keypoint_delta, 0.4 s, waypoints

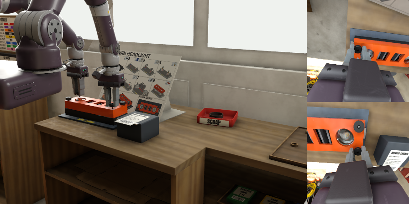R -171 371 1308, 0 100 0, 94 0 -35, 23. L -346 370 1502, 1 100 0, 80 0 -60, 23. Base. Camera 470, 0 27 96, 100 1 0

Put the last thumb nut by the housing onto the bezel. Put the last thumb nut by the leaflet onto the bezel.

R499505500523501491479501507 L499506500482500514518500486 B500500500
